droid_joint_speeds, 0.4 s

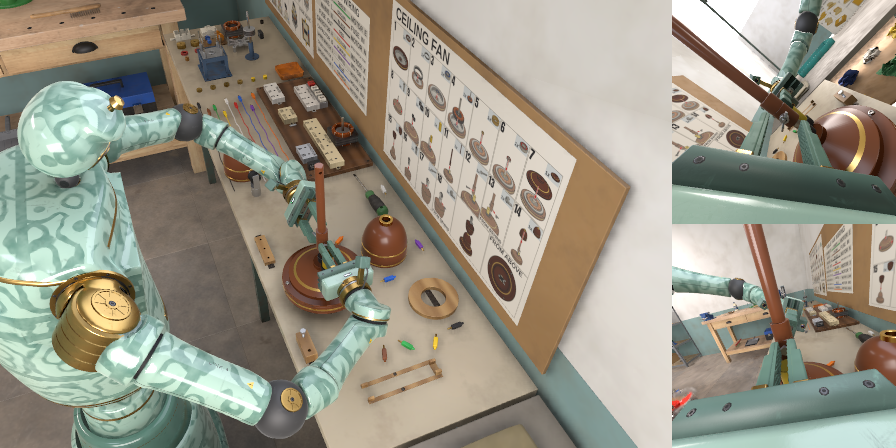R joints 60 31 -70 73 -39 65 -121, 523 -19 165, -5 100 2, 100 5 -1, 10. L joints 76 37 -98 75 -10 62 159, 525 49 160, -1 -100 0, -46 0 -89, 41. Torso joints 313. Base. Camera 212 -854 1103, 27 67 -70, 93 -38 -1

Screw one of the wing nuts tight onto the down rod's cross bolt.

[0.00, 0.00, 0.00, 0.00, 0.00, 0.00, 0.00, 1.00, -0.01, 0.00, 0.00, 0.00, 0.01, 0.00, 0.02, 0.99, 0.000, 0.000, 0.000, 0.000]
